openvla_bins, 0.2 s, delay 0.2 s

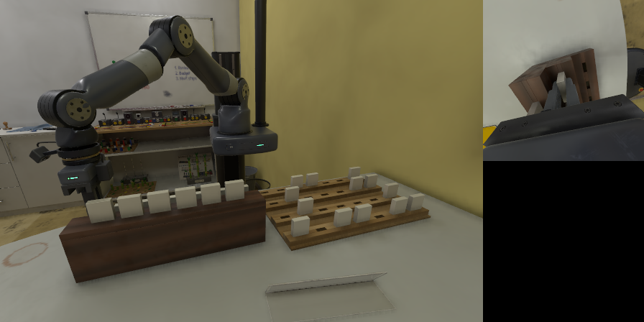R -317 114 476, 3 94 33, -27 -31 91, 12. Base. Camera 359, -3 -95 -32

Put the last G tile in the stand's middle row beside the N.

128 128 128 128 129 127 52 128 128 128
